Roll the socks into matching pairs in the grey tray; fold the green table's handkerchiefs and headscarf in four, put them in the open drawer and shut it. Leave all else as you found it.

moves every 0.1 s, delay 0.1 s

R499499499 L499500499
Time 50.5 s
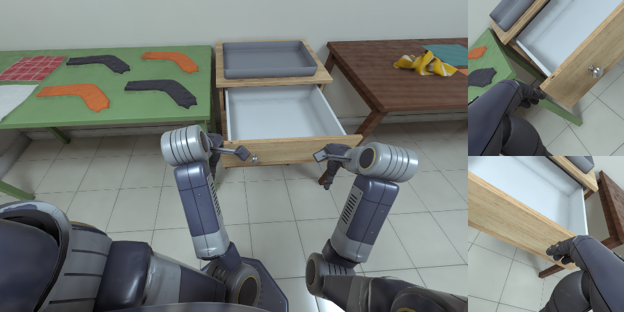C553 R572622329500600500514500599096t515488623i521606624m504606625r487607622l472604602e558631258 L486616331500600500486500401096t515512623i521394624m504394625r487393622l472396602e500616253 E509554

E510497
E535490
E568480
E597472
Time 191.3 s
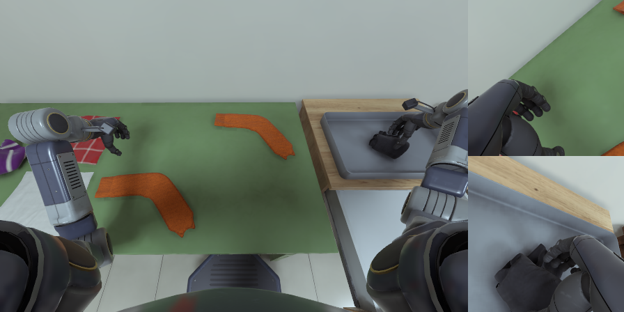C555 R651632362495599487536514592073t515503624i521591625m504591625r488591622l473589609e607598281 L406620343500600500501500400053t515487625i521419626m504419625r487419622l473417609e414622262 E500556

R494478497505498498500
R492479496504496499500
R489481495504496499500
R487483494504497499500
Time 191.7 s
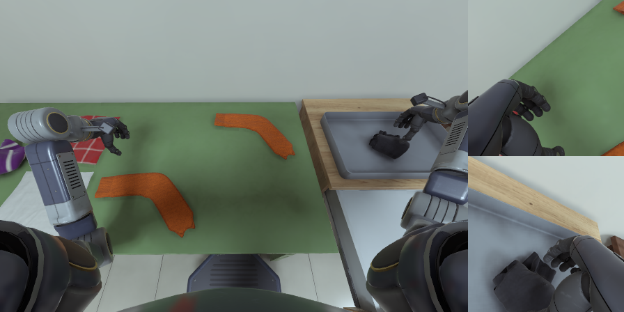C555 R649622361498600494533507594073t515503624i521591625m504591625r488591622l473589609e608600278 L406620343500600500501500400053t515487625i521419626m504419625r487419622l473417609e414622262 E500556

R487485494503497499500
R489488495503497499500
R493493497
hold
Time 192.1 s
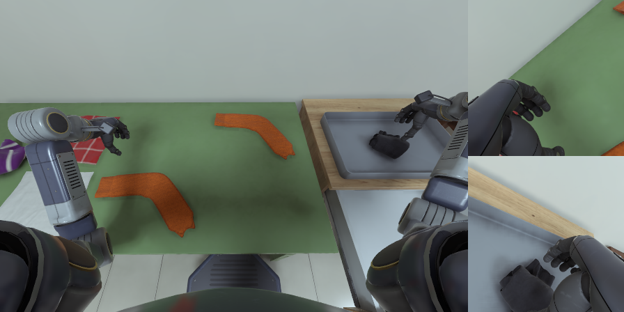C555 R644616359500600499529501596073t515503624i521591625m504591625r488591622l473589609e607603275 L406620343500600500501500400053t515487625i521419626m504419625r487419622l473417609e414622263 E500556

hold
hold
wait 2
R500499500
hold
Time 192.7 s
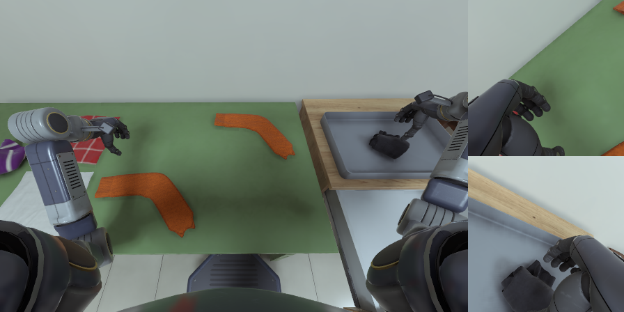C555 R643616359500600500528501596073t515503624i521591625m504591625r488591622l473589609e606603275 L406620343500600500501500400053t515487625i521419626m504419625r487419622l473417609e414622262 E500556

R500499500
hold
hold
R487499499500502500500t500505500i500494500m500496500r500497500l500498500 L511500506t500496500i500504500m500504500r500504500l500503500
R475499500500503500500t500513500i500486500m500488500r500489500l500490500 L523500513t500494500i500502500m500501500l500504500
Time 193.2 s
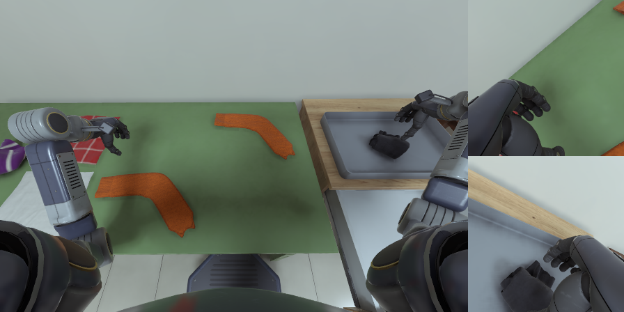C555 R644615360500600500528501596073t515503624i521591625m504591625r488591622l473589609e607602276 L406620343500600500501500400053t515487625i521419626m504419625r487419622l473417609e414622262 E500556

R468500501500504500500i500487500m500488500r500489500 L529500517500501500500t501483497i500508499m500504499
R465500501500505500500t500510500i500494500m500490500r500489500 L531500518t500496500i500503500m500501500
R462499501500505500500t500503500i500497500r500495500e489510500 L533500520500501500500t500503500i500501500m500502500
R459499501500505500500t500498500i500500501m500499500r500497500e489509501 L535501521
